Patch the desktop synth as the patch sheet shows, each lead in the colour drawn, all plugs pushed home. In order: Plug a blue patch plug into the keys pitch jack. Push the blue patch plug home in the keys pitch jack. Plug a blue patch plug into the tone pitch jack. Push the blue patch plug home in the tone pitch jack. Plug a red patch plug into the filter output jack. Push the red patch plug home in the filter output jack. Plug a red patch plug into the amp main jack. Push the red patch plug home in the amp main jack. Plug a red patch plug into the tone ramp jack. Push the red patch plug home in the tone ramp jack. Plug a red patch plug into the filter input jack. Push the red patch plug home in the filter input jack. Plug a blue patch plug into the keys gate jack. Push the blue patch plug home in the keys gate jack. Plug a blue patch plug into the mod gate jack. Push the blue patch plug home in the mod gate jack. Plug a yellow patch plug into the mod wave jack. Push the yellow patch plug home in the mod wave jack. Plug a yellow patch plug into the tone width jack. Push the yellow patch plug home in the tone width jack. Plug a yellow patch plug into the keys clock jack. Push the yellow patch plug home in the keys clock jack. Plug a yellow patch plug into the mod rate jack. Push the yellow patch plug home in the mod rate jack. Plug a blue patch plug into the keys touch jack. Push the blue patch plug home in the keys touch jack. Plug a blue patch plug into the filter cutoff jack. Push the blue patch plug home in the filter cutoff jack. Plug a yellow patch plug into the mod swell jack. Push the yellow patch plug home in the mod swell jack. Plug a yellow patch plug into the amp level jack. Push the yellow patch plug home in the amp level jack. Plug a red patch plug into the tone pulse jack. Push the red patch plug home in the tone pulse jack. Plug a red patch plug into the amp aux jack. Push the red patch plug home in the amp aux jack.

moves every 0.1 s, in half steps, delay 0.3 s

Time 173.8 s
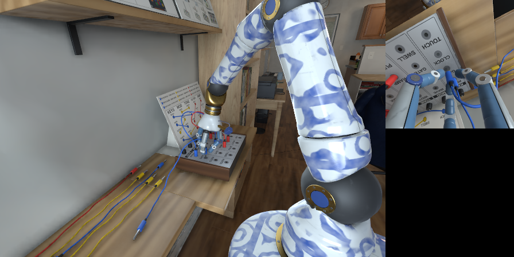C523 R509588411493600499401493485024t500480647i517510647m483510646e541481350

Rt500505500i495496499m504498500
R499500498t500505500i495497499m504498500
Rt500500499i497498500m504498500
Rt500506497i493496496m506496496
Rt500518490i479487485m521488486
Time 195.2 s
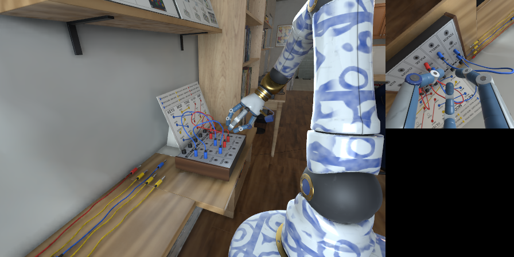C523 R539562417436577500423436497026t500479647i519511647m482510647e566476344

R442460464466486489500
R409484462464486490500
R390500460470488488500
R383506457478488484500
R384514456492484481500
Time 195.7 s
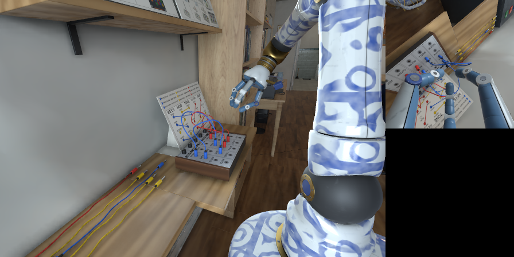C523 R530543406444579473418443505026t500479647i519511647m482510647e562476343

R385522458508478478500
R388532458523470474500
R395542460533464474500
R399550462537462476500
R405554463540462476500
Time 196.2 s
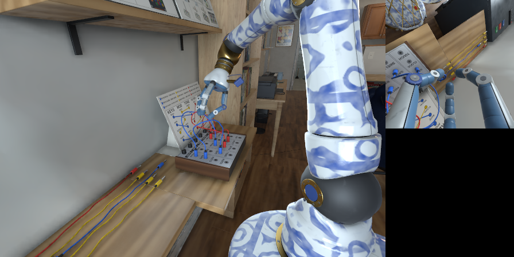C523 R502548396464586463409459494026t500479647i519511647m482510647e552477344

R406554462541462475500
R410552464541462475500
R414552465543462474500
R418550467543464474500
R420550466545466473500
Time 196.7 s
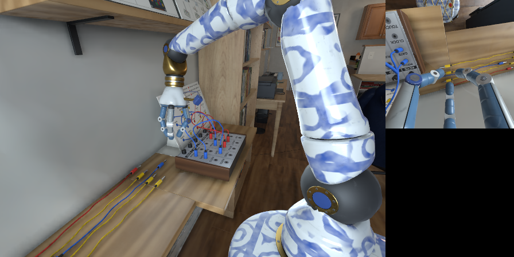C523 R476562386497599489413492451026t500479647i519511647m482510647e538479342

R421550468543468471500
R429552472542468469500
R440558476544470468500
R457566481539474469500
R473572488535476470500
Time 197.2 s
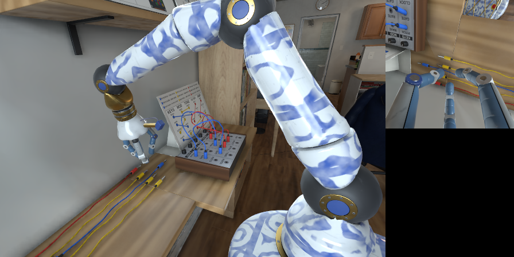C523 R455576377520593530437535430026t500479647i519511647m482510647e514490338

R489572496526482477500
R498564501516490485500
R502546503509496493500
R501526502
R503512500
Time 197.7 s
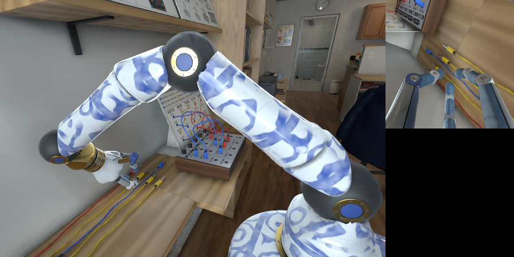C523 R446594374531573561466568435026t500479647i519511647m482510647e495506331

hold
hold
hold
hold
R515502513
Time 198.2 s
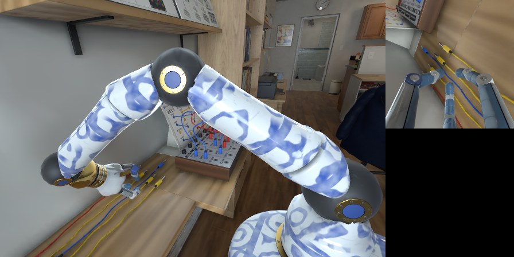C523 R447599374532571563467571437026t500479647i519511647m482510647e494508330

R531504529502498499500
R542504538
R546504540
R545508541
R541514536
R532518528
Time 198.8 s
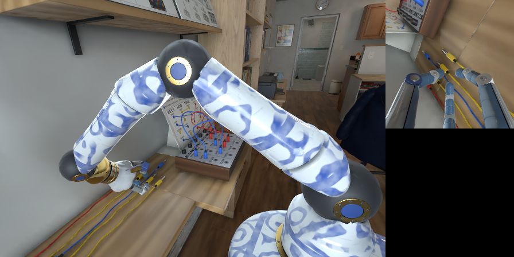C523 R455600382532570564468571437026t500479647i519511647m482510647e498504333

R524524521
R514526512
R507524502
R502520499
R500516500
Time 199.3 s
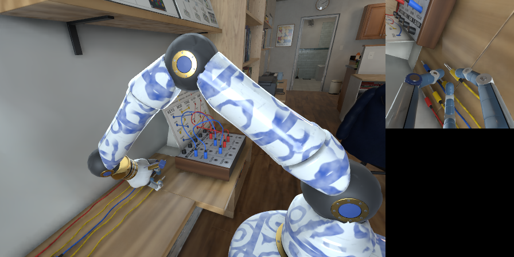C523 R463606389532570564468571437026t500479647i519511647m482510647e499503336

R500510500i500501500
hold
Rt500506500i495501501m505501501
Ri491499501m505501501
Rt500506500i495501501m505501501
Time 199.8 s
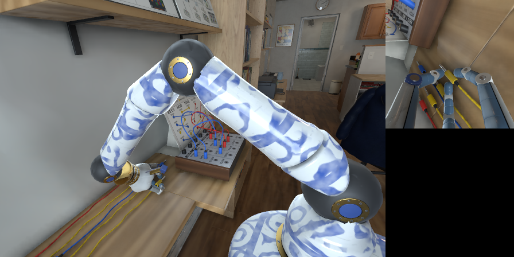C523 R463608389532570564468571437024t500479647i518507646m482507646e498505336

Rt500506499i495500500m505500500
Rt500502499i497501499m504501499
Rt500502499i495500498m505501498
Rt500501499
R501498502
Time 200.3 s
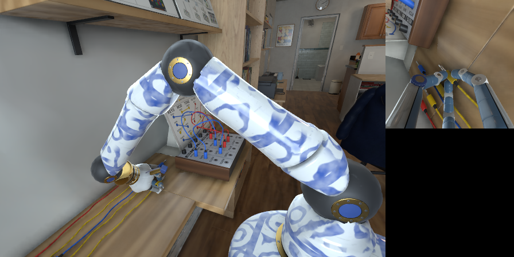C523 R463609389532570564468571437011t500487646i513504646m487504646e498505336

R501496502
hold
R500490500
R500478500
R500466500
R500454500
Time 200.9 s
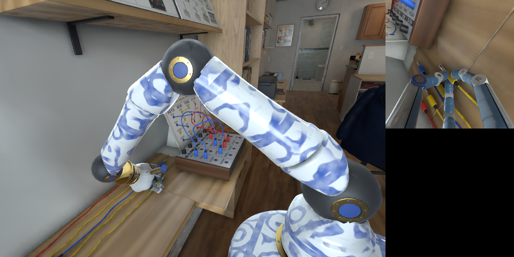C523 R463608389532570564468571437011t500488646i513505646m487506646e498504336

R500460500
hold
R500496500
hold
hold
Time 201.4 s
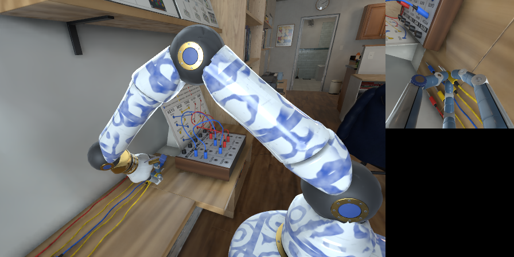C523 R463599389532570564468571437011t500488646i513505646m487506646e502499335

R500492500
R500482500497500500500
R503466500490500503500
R506452501482500509500
R518446501468500515500
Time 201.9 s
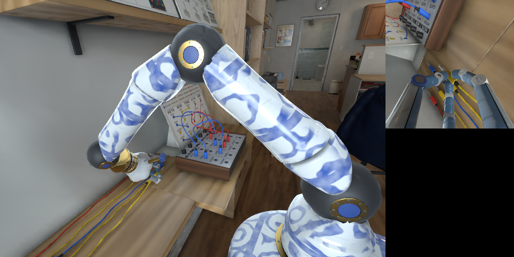C523 R463597389532571563469571437011t500488646i513505646m487506646e503498335

R532446498459500519500
R549454495453500521500
R564462491450500524500
R573466489449500525500
R580468488447500526500
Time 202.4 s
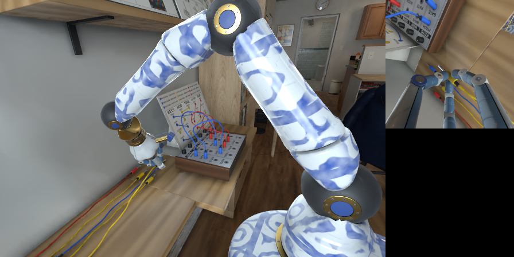C523 R470585387520590538460543419011t500488645i513505646m487506646e522485340

R581470487448500528500
R586470486449502529500
R587470485452508530500
R587470485455514530500
R588470489455522530500
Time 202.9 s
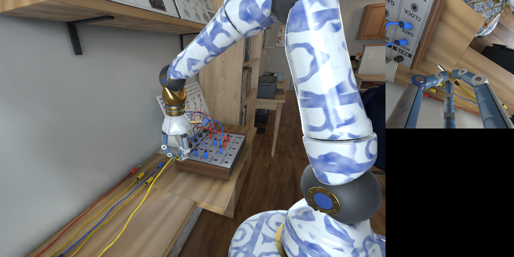C523 R490576383495600493455492411011t500488645i513505646m487506646e547476338

R587472498455530527500
R579478517456534525500
R572486540456536525500
R564494569462538522500
R556500588470538516500
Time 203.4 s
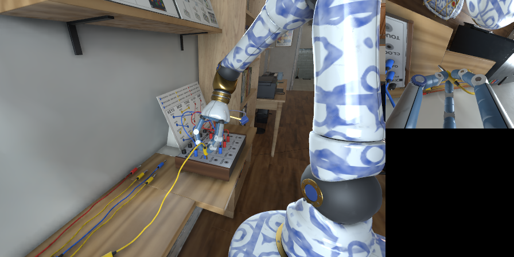C523 R512568381464585461446447435011t500488645i513505646m487506646e557474338

R548502597479542506500i495500498m505499498
R541502600487546500500
R513502594498548497500
R484504589502550496500
R451506579506546498500
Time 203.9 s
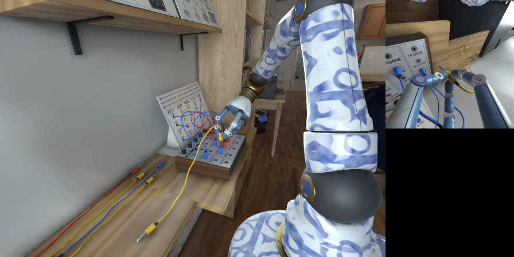C523 R526567404439570462435429473010t500488645i513505646m487506646e564482357

R429512571506540501500
R429524558504530502500
R443536544504520502500
R465544527
R483546511
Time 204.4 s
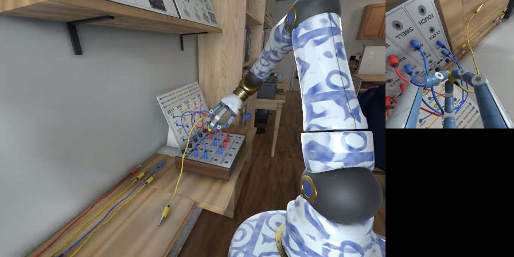C523 R512571427430571489429430498010t500488645i513505646m487506646e561485362

R492538503
R498524501
R500512500500502500500
hold
hold
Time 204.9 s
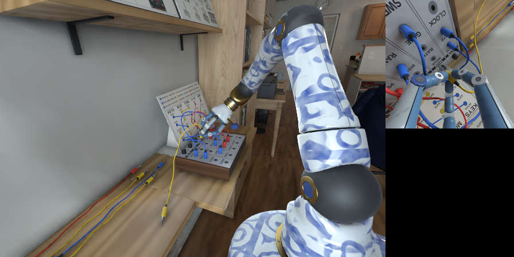C523 R508580430430571492429430499010t500488645i513505646m487506646e559489368

hold
hold
R500508497500500503500
R500518497502500506500
R502524499502500506500
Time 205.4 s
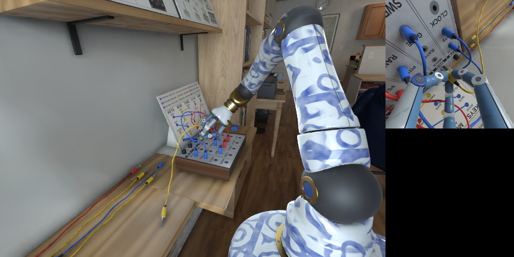C523 R508581430430571492429429499010t500488645i513505646m487506646e559489368

R502522499
R500522497498500501500
R500520500
R500518500
R500514500
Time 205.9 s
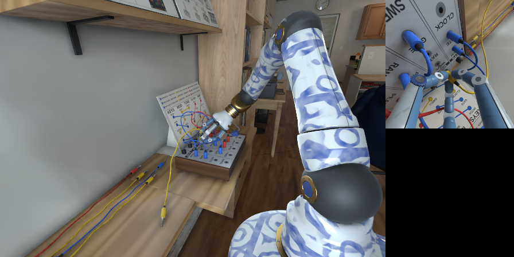C523 R508587429427568492431427499010t500488645i513505646m487506646e561492371

R500508500
Rt500501500
hold
hold
Rt500499500i496499499m504498499
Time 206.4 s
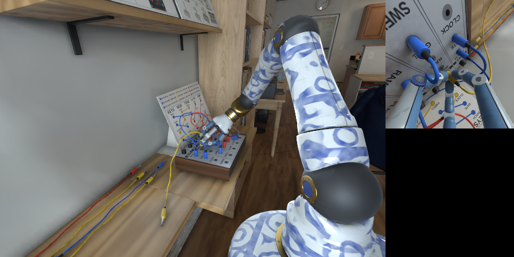C523 R508590429427568492432427499010t500489645i513506646m487507646e561493372

Rt500496500i499501499m501500499
Rt500493501i503503500m497502500
Rt500493501i504504500m496503500
Rt500494501i504504500
Rt500496501
R497498500502500493500t500497501
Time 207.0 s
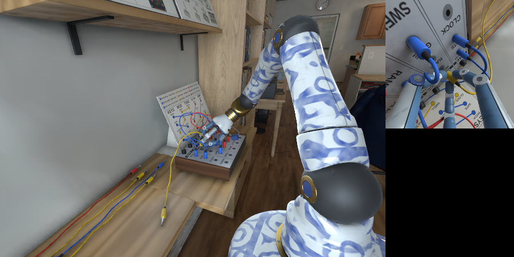C523 R508590429427568492431427499020t500482646i515509646m484509647e561493372

R494496499501500479500i500500501
R492496499503500465500t500499500
R489496499504500456500t500501500
R489494499505500451500
R490494500506500449500
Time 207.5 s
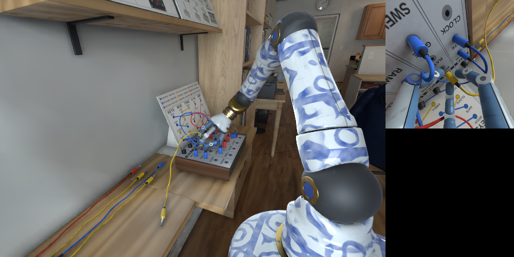C523 R508590429441581494419441498025t500478647i517510647m483510647e556490369

R489494499505500451500
R487494500505502451500
R490496500506502452500
R490496500505500458500
R493498501504500469500t500506500i495497500m505497500
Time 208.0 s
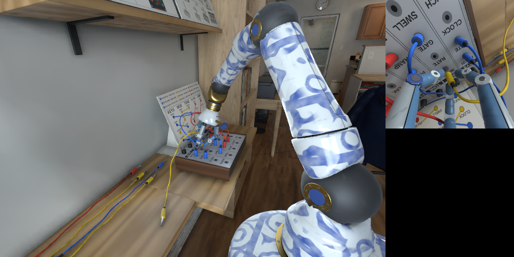C523 R506589429482598498402482496024t500480647i517510647m483510647e540488362

hold
Rt500506500i495497500m505497500
Rt500506499i495497499m505497499
Rt500501499i495497499m505497499
Rt500502499i498499499m501499499
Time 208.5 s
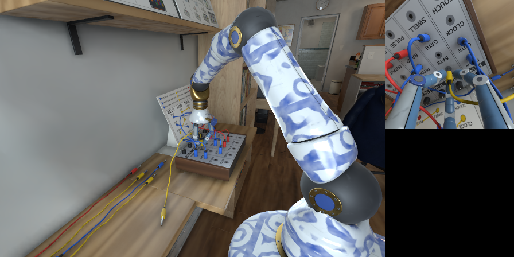C523 R505588429500600500400500496014t500485647i513507647m487508647e532490360

Rt500514493i484490490m516491491
Rt500526484i471483476m529484477
Rt500532477i463479464m536479465
Rt500531478i464479465m535479466
R500502500
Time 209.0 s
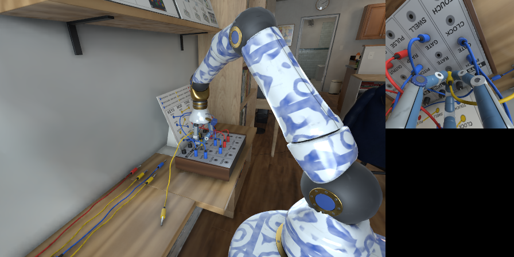C523 R505588429500600500400500496007t500489646i510506646m490506646e532490360

R500508500m535479467
R500516500
R502522499
R500528500
R500532500
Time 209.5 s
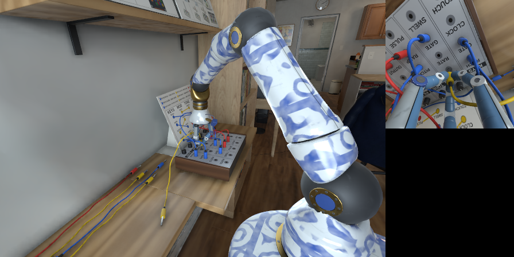C523 R506589429500600501400500496006t500489646i510506646m490506646e532491360

R499532498
R499534498
R499524498
hold
hold
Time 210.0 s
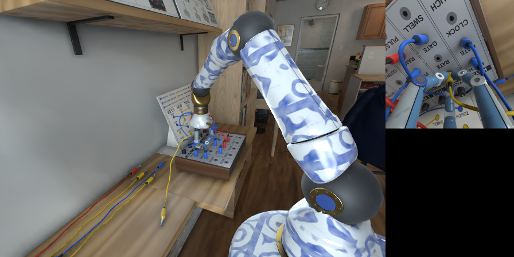C523 R506594429500600501400500496006t500489646i509505645m490506645e531492362

hold
R498508501
R498500501500500500500t500529480i465480468m534480469
R500498500t500522486i473485478m526484478
Rt500505496i492495494m508495494
Rt500492500i506504500m494503500
Rt500491501i508505501m492504501
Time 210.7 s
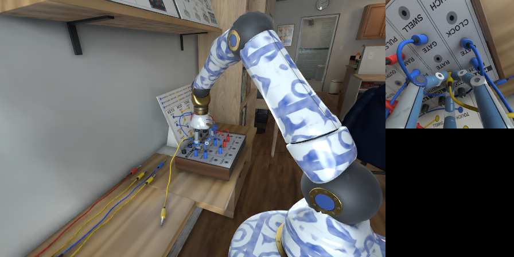C523 R506594429499600501400499496007t500488646i510506646m490506646e531492362

Rt500491502i509506502m492505502
Rt500496501i508505502m495503502
Rm499501500
Ri505503501
R500494500500500503500
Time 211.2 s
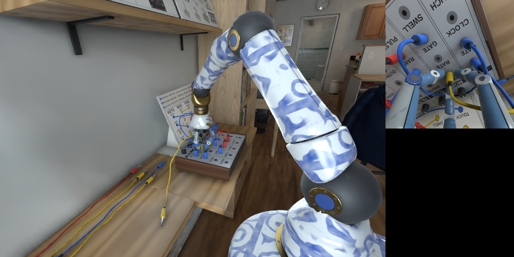C523 R506594429499600501400499496026t500478647i518510647m482511647e531492362

R502488499499500508500i503502500
R507482499499500521500i501501500m499500500
R510476500498500532500
R513474500495500545500i499499500
R514474502495498552500i498498500
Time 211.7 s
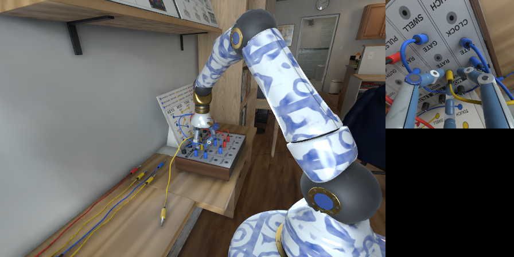C523 R506592429492600500400492496029t500479647i521513647m482511646e535490361

R518470504495498555500i497498500
R522466503495500552500
R534452501495500545500
R548440496496500534500
R562432482498500520500
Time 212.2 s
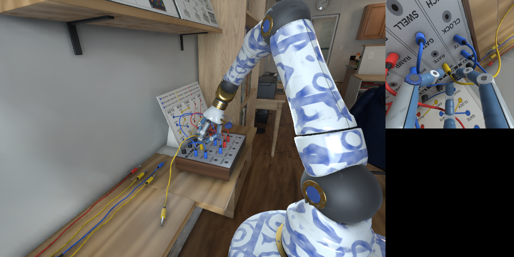C523 R509584429449586496414449497027t500478647i519511647m481511646e553487363

R575426469499498508500
R578422460
R574422452496498498500
R560416453489496493500
R539414456484494490500
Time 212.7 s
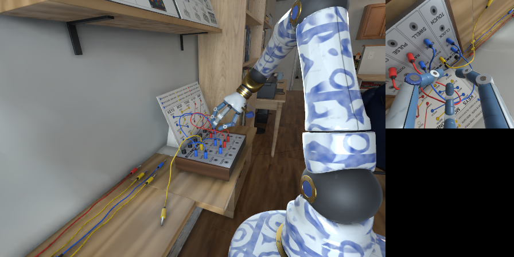C523 R526564424436577495423436498027t500478647i518511647m481511646e563480354

R505426455478490484500
R471446449471488479500
R434474442467488478500
R412496437464490477500
R407510433461500472500
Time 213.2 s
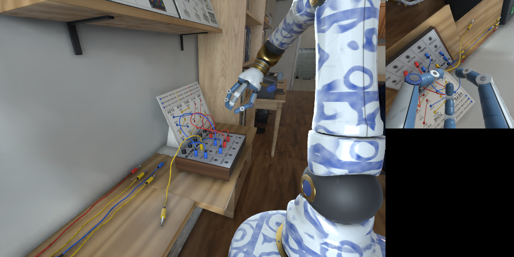C523 R532544410446581480417445503027t500478647i518511647m481511646e563476343

R411518438458512469500
R420528446456526463500
R431538455455536456500
R437550458456542451500
R439558461459544448500
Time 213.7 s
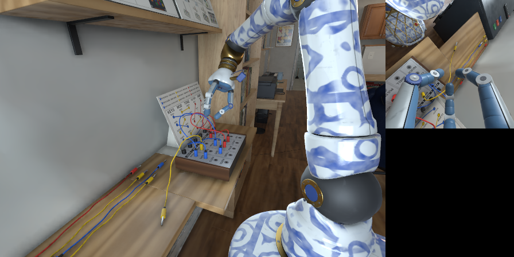C523 R509547393466581452406475524027t500478647i518511647m481511646e554478347

R439562461462546446500
R439562458467550445500
R437566455471554444500
R436566454477554444500
R438570457482556445500
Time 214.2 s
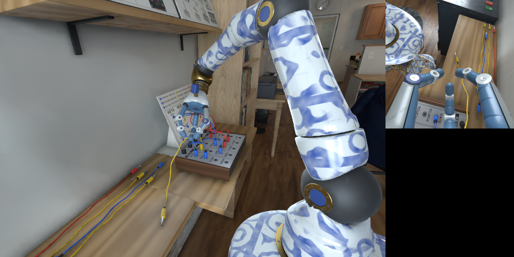C523 R493563381481573434428535560027t500478647i518511647m481511646e541485356

R444574460486558447500
R457578468489554450500
R471582479491548456500
R485576491493536468500
R496564498495522481500
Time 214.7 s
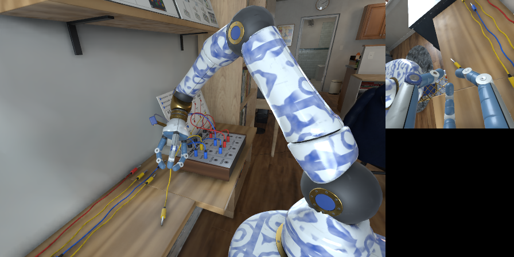C523 R477583369483570431492569572027t500478647i518511647m481511646e528492359

R500544500499510493500
R500526500502504499500
R500510500
hold
hold
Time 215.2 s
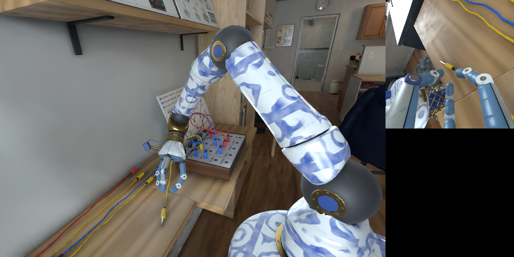C523 R475598368483571431518571568027t500478647i518511647m481511646e522498363

R500500500
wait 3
R497506487500490500500
R496512472500480500500
R493518462499472498500
R492520458500470500500
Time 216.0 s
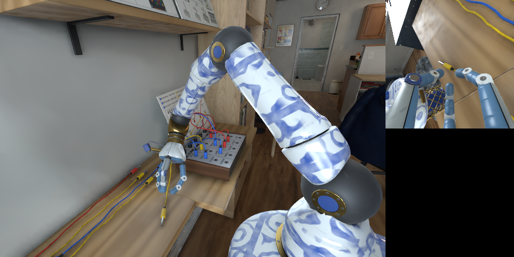C523 R475599367484571431515571569027t500478647i518511647m481511646e521498362

R492522463500474500500
R493522472500480500500
R495522484500488500500
R498522494
R500520500
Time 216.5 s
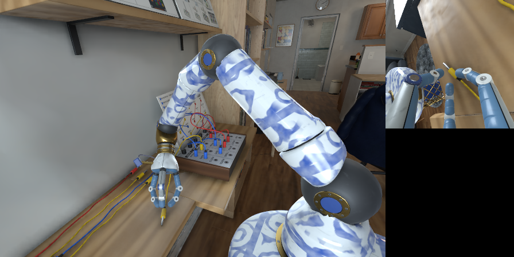C523 R474605357501571429499571571027t500478647i518511647m481511646e514503361

R500516500
R500510500
Rt500503500i497502501m502503502
Rt500509500i496501501m506501502
Rt500505500i495501501m509499502
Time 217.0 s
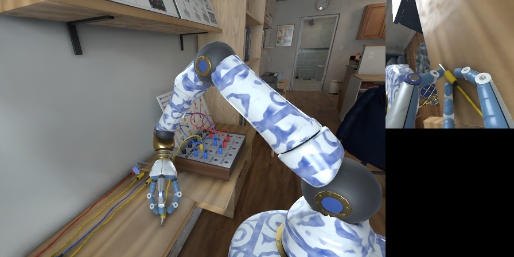C523 R473609357503571429497571571024t500478647i518507646m481507645e512505362

Rt500506500i495501501m505502501
Rt500504500i495501501m505502501
Rt500503499i496502499m505502499
Rt500502498i496502498m506501498
R500502497t500502498
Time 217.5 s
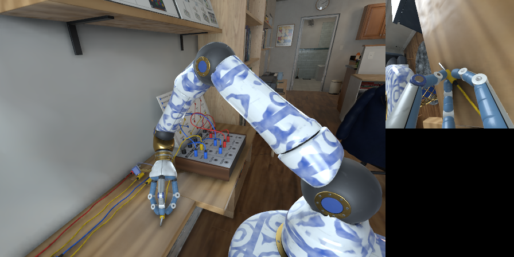C523 R473609357503571429497571571011t500486647i514504647m487503647e512505362

R502498499
hold
R500496500m504500498
R500484500
R502472499
R502460499m505500498
R500456500
